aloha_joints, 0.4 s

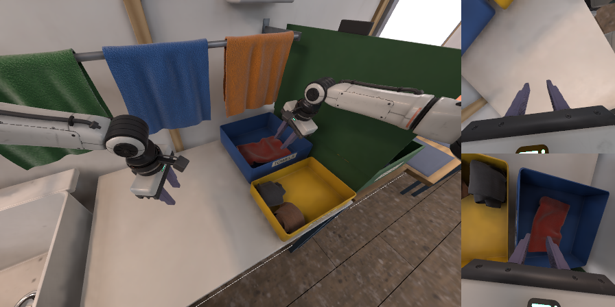R joints 92 35 -99 70 91 -65 -77, 645 -212 935, 29 13 -95, 87 38 31, 42. L joints 113 44 -123 123 88 -65 -17, 405 181 927, 14 -1 -99, -99 7 -14, 46. Torso joints 387. Base. Head 0 45. Camera 151 0 1358, 71 0 -71, 0 -100 0
[1.979, 0.769, -2.144, 2.148, 1.531, -1.136, -0.305, 0.36, 1.606, 0.602, -1.735, 1.223, 1.581, -1.131, -1.352, 0.33, 0.387, 0.000, 0.000, 0.000, 0.000, 0.787]

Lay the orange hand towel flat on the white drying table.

[1.982, 0.785, -2.148, 2.157, 1.527, -1.140, -0.300, 0.36, 1.600, 0.574, -1.727, 1.195, 1.586, -1.137, -1.370, 0.33, 0.387, 0.000, 0.000, -0.004, 0.002, 0.787]
